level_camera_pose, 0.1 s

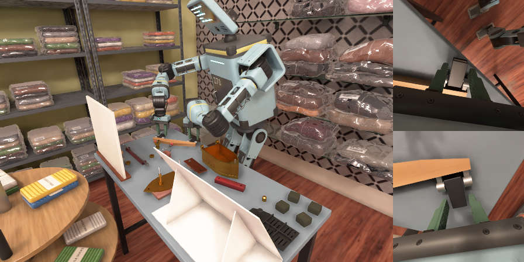R -233 582 1295, 0 100 0, -95 -1 32, 40. L -32 582 1222, 0 100 0, 94 0 -33, 40. Base. Camera 609, -1 40 91, 100 3 0
R442645574500600500405499532040 L492645555500600500594500467040 B500500500

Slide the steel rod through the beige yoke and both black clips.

R442636574500600501405499532040 L491639554500600500593500464040
